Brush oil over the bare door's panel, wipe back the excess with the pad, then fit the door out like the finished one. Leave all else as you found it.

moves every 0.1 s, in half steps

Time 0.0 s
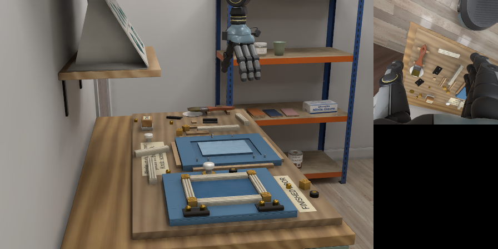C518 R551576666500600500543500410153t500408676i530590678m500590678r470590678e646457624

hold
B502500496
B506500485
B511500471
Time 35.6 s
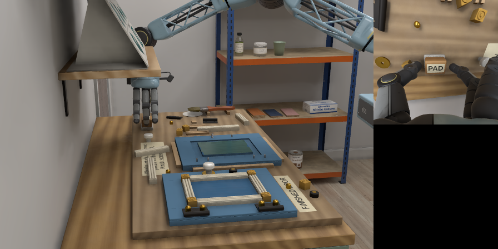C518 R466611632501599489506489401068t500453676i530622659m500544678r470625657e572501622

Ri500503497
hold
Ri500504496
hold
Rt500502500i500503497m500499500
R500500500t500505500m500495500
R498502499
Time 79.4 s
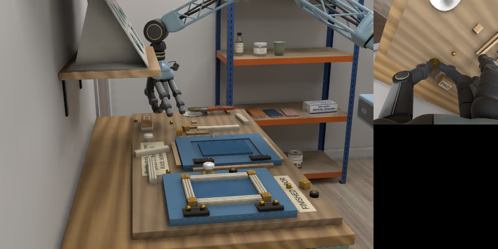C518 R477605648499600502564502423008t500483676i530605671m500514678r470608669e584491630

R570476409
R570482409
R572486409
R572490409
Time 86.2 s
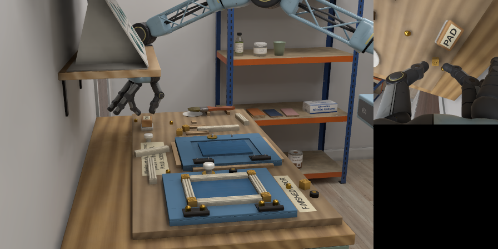C518 R463608650498600499413498450033t500471676i530624657m500527678r470624658e568502615

hold
hold
R498504499
R497508501500498500500
R497514501
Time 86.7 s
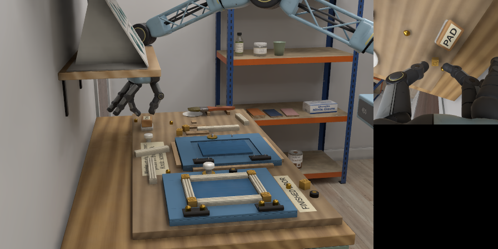C518 R463609650498600499414498449033t500471676i530624657m500527678r470624658e568503616

R500518500
R500518500
R500514500
R500508500
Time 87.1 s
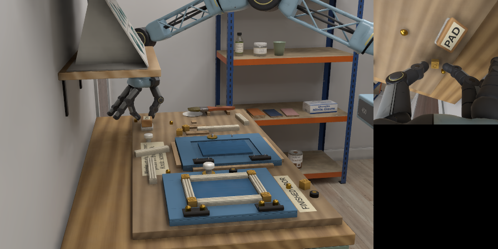C518 R463613650498600499414498449033t500471676i530624657m500527678r470624658e567505616

R500504500
R500502500
hold
hold
R501502498t500502500m500499500
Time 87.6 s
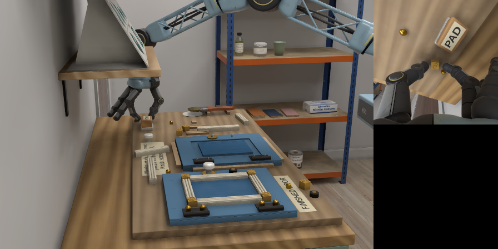C518 R463613650498600499414498449033t500471676i530624657m500527678r470624658e567505616

Rt500505500m500495500
R501502498
Rt500505500m500495500
Rt500505500m500495500
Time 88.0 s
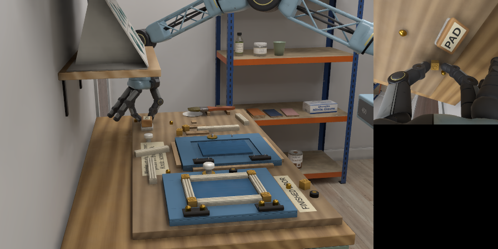C518 R463614650498600499414498449024t500475676i530624657m500523678r470624658e567505616

Rt500505500m500495500
Rt500505500m500495500
Rt500501500m500499500
Rt500504499i500499501m500494498r500500499
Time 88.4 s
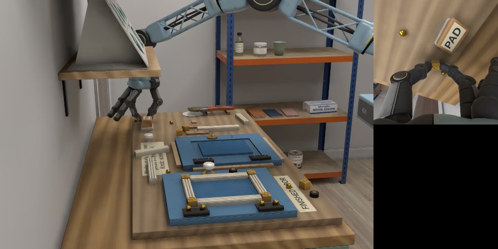C518 R463614650498600499414498449018t500479676i530624657m500520679r470624658e567505616

Rt500508497i500493506m500487495r500496503
Rt500511495m500482492r500493506
Ri500492506m500483493r500492506
R500496500t500512495i500492506m500483493r500494504
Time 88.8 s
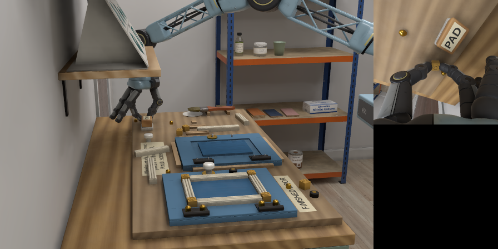C518 R463614650498600499414498449015t500480675i530616664m500518677r470613667e567505616

R503490499i500492506r500495504
R512480496t500511496i500492505r500499501
R525470490i500492505r500501499
R542458479500502500500i500492505
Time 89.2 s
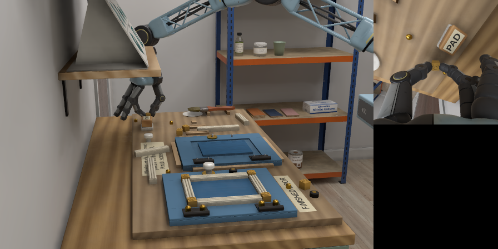C518 R467609648498600499414498449015t500480675i530607670m500518677r470607671e570500615

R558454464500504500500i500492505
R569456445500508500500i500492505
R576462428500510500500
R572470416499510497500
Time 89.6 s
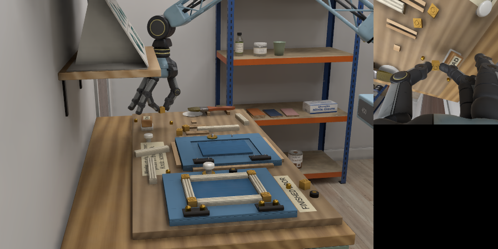C518 R482600635497600499411497455015t500480675i530599675m500518677r470603673e581480608

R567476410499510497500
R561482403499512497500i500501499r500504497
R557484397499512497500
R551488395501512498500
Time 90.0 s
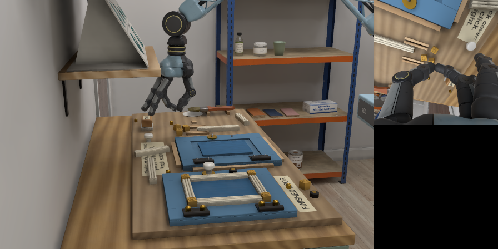C518 R495596613497600499407497463000t500487673i530599675m500506673r470602674e591466597

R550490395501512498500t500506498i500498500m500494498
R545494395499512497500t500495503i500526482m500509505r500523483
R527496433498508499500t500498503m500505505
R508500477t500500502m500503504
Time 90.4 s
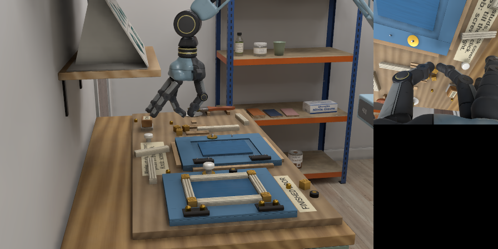C518 R502595596497600500405497470004t500485675i530621660m500512677r470620661e597459586

Rt500502501m500498501
Rt500504500m500496500
Rt500504500m500496500
R501500503500498500500t500497500m500504500
